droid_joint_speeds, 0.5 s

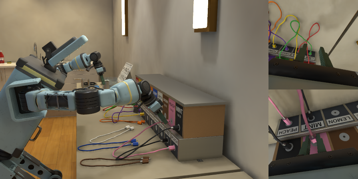R joints 130 46 -94 84 -108 64 -138, 713 -301 151, 58 1 -81, -2 100 0, 19. L joints 150 82 -94 105 94 -97 24, 477 484 229, 26 0 -96, -1 100 -1, 38. Torso joints 309. Base. Camera 309 -1543 557, 19 96 -19, 98 -20 -1

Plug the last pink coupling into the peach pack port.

[-0.03, -0.11, 0.01, -0.21, 0.04, -0.03, -0.11, 1.00, 0.00, -0.01, 0.00, -0.01, 0.00, 0.00, 0.00, 0.66, 0.000, 0.000, 0.000, 0.000]
